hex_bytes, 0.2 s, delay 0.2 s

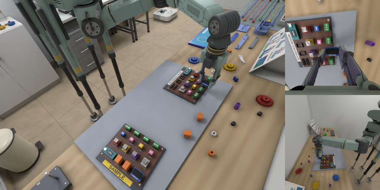R 233 487 486, 0 100 0, 69 0 -72, 38. Base. Camera 570, -8 75 66, 99 10 0

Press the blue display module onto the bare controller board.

78F7798018037F59D4C1E800800800
